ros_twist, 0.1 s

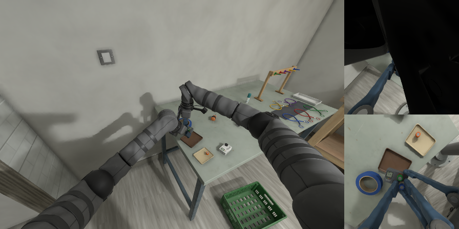R 638 -206 110, 1 0 -100, -93 37 0, 15. L 624 -201 87, 39 -47 -79, -77 -64 1, 43. Camera 105 -18 641, 78 -16 -60, -20 -98 0

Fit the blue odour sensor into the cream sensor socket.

right_twist: {linear: {x: 0.001, y: 0.001, z: -0.009}, angular: {x: 0.00, y: 0.00, z: 0.00}}
right_gripper: {position: 0.000}
left_twist: {linear: {x: 0.000, y: 0.000, z: 0.000}, angular: {x: 0.00, y: 0.00, z: 0.00}}
left_gripper: {position: 0.034}
